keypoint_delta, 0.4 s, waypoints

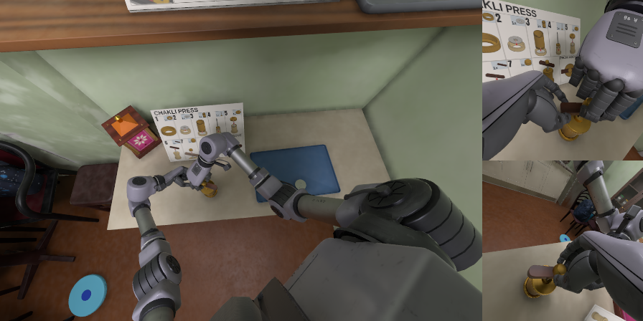R -160 739 183, 1 100 0, -71 0 -70, 20, tips 15 30 124, 22 66 125, 5 64 125, -11 40 61, -27 38 55. L -209 764 196, 69 70 -21, -15 -14 -98, 6, tips 14 -33 123, 22 -62 125, 5 -45 63, -12 -43 56, -28 -40 51. Base. Camera 913, 0 93 36, 100 0 0

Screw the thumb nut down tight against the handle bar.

R501500498496500474502500528t501503500i500499500m500499500r500500499l500500500 L500500500501501505499499494t508467484i497533483m500500500r500500500l500501501 B500500500
